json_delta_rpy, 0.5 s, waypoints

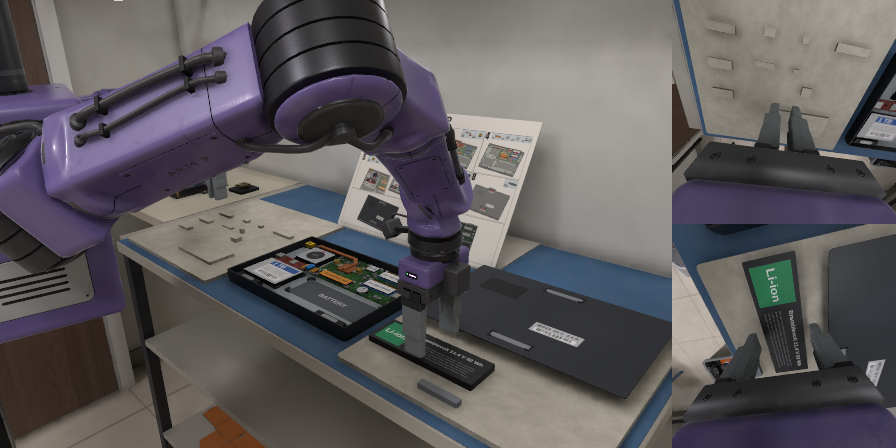R 499 -250 45, 0 0 -100, 96 27 0, 69. L 391 376 115, 0 1 -100, 26 -97 -1, 16. Base. Camera 94 -742 445, 44 83 -35, 87 -48 -4

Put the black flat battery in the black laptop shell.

{"right": {"position": {"x": -2.4, "y": 5.7, "z": -18.2}, "rotation": {"roll": -0.4, "pitch": -0.3, "yaw": 0.0}}, "left": {"position": {"x": 0.1, "y": 0.0, "z": -0.1}}}
